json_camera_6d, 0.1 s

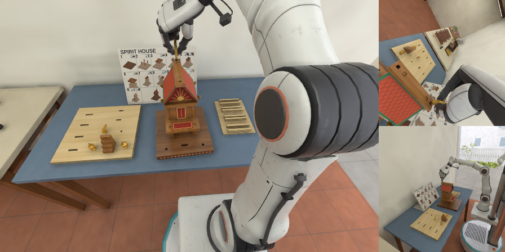R -52 -293 584, -7 24 97, -99 10 -9, 0, tips 21 53 176, 23 79 179, 9 64 89, -14 60 79, -31 60 72. Base. Head -4 51. Camera 615, 0 -63 -78
{"arm": {"position": [-0.052, -0.293, 0.584], "rotation": [0.117, 0.966, -0.231, -0.991, 0.097, -0.095], "gripper": 0.000, "thumb": [0.021, 0.053, 0.176], "index": [0.023, 0.079, 0.179], "middle": [0.009, 0.064, 0.089], "ring": [-0.014, 0.060, 0.079], "little": [-0.031, 0.060, 0.072]}, "base": [0.000, 0.000, 0.000], "head": [-0.069, 0.889]}

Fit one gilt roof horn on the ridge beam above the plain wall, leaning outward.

{"arm": {"position": [-0.052, -0.290, 0.588], "rotation": [0.117, 0.966, -0.230, -0.991, 0.098, -0.094], "gripper": 0.000, "thumb": [0.023, 0.070, 0.171], "index": [0.026, 0.060, 0.172], "middle": [0.009, 0.064, 0.089], "ring": [-0.015, 0.060, 0.080], "little": [-0.031, 0.060, 0.072]}, "base": [0.000, 0.000, 0.000], "head": [-0.070, 0.889]}
